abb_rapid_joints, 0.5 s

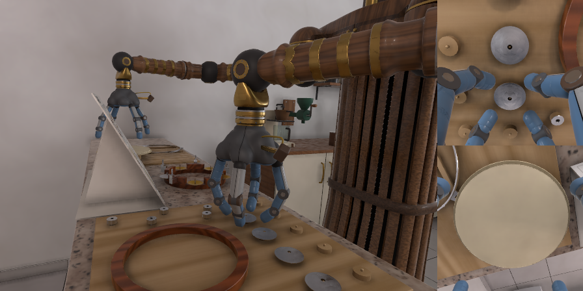R joints 52 91 -90 70 91 -90 -9, 800 -485 992, 0 0 -100, 89 45 0, 195, tips 0 -110 179, 109 0 179, 0 109 179, -109 0 179. L joints 52 85 -97 116 82 -86 -70, 603 209 903, -1 0 -100, 71 71 -1, 59, tips 0 39 179, 40 0 179, 0 -39 179, -40 0 179. Torso joints 293. Base. Camera 864 655 1121, -39 -91 -16, -92 39 3
T_ROB_R: MoveAbsJ [52.1,90.8,-90.1,69.6,90.6,-90.0,-9.1], vmax, fine, tool0;
T_ROB_R: g_MoveTo 195.4;
T_ROB_R: Set_thumb [0.0,-109.6,178.9];
T_ROB_R: Set_index [109.4,0.0,179.0];
T_ROB_R: Set_middle [0.0,109.4,179.0];
T_ROB_R: Set_ring [-109.4,0.0,179.0];
T_ROB_L: MoveAbsJ [51.9,84.8,-97.3,116.2,82.2,-85.7,-70.3], vmax, fine, tool0;
T_ROB_L: g_MoveTo 58.6;
T_ROB_L: Set_thumb [0.0,39.0,179.0];
T_ROB_L: Set_index [40.3,0.2,178.8];
T_ROB_L: Set_middle [0.2,-39.2,179.3];
T_ROB_L: Set_ring [-40.5,-0.1,178.8];
Set_torso [293.0];
Set_base [0.0,0.0,0.0];

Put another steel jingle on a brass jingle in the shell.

T_ROB_L: MoveAbsJ [51.9,84.2,-97.9,115.9,81.4,-85.4,-70.3], vmax, fine, tool0;
T_ROB_L: g_MoveTo 28.8;
T_ROB_L: Set_thumb [0.0,29.3,179.0];
T_ROB_L: Set_index [31.0,0.2,178.8];
T_ROB_L: Set_middle [0.2,-28.1,179.4];
T_ROB_L: Set_ring [-31.1,-0.1,178.9];
